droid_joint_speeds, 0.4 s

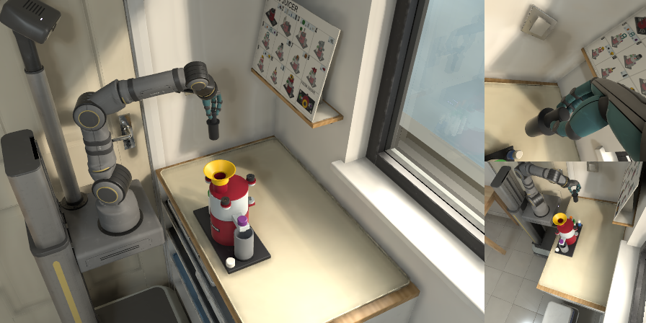R joints 31 -10 10 90 34 82 -59, 405 -9 374, 0 0 -100, 77 64 0, 17, tips 12 23 104, 18 53 106, 4 52 105. Torso joints 496. Base. Camera -64 -1180 1177, 34 70 -62, 90 -44 0

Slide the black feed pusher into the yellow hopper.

[0.23, 0.27, -0.41, -0.47, 0.10, 0.53, -0.40, 0.97, 0.000, 0.000, 0.000, 0.000, 0.000, 0.000, 0.000, 0.000, 0.000, 0.000, 0.000, 0.000, 0.000]
